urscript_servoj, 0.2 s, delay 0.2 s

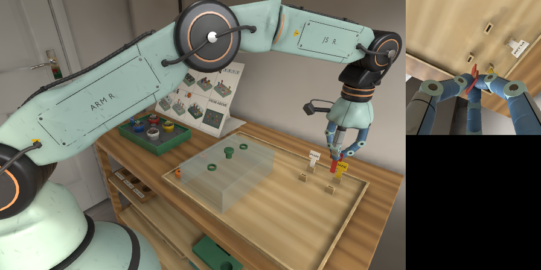R joints 119 62 46 9 77 -33, -352 -603 131, 0 0 -100, 2 -100 0, 1, tips 0 -9 147, 6 5 145, -6 5 145. Torso joints 208. Base. Camera -474 -19 474, 63 -60 -49, -70 -72 -3
servoj([2.0765, 1.0802, 0.8016, 0.1623, 1.3517, -0.5688])
rq_move(254)
set_thumb([0.000, -0.009, 0.147])
set_index([0.006, 0.005, 0.145])
set_middle([-0.006, 0.005, 0.145])
set_torso([0.208])
set_base([0.000, 0.000, 0.0000])

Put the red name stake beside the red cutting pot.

servoj([1.9901, 0.8692, 1.0591, 0.1723, 1.3024, -0.4947])
rq_move(255)
set_thumb([0.000, 0.002, 0.142])
set_index([-0.002, -0.002, 0.140])
set_middle([0.002, -0.002, 0.139])
set_base([0.000, 0.000, -0.0001])
